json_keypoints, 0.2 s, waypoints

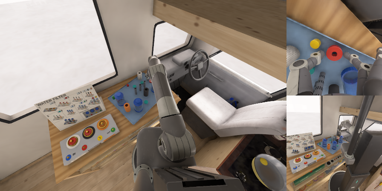R 797 20 31, 0 0 -100, -41 -91 0, 60, tips 0 -43 176, 30 124 157, 0 40 178, -30 121 160. Base. Camera 11 154 899, 55 -2 -84, -5 -100 0
{"arm": {"points": [797.2, 20.5, 151.1, 813.1, 56.6, 30.9, 780.7, -16.3, 31.3], "thumb": [0.0, -43.0, 175.8], "index": [30.3, 124.4, 156.9], "middle": [0.0, 40.1, 178.1], "ring": [-30.3, 120.8, 160.5]}, "base": [0.0, 0.0, 0.000]}

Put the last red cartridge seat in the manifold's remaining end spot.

{"arm": {"points": [797.1, 20.6, 146.9, 811.4, 52.6, 26.8, 782.6, -12.3, 27.0], "thumb": [0.0, -38.0, 175.8], "index": [30.3, 124.3, 157.5], "middle": [0.0, 35.1, 178.1], "ring": [-30.3, 125.3, 156.1]}}
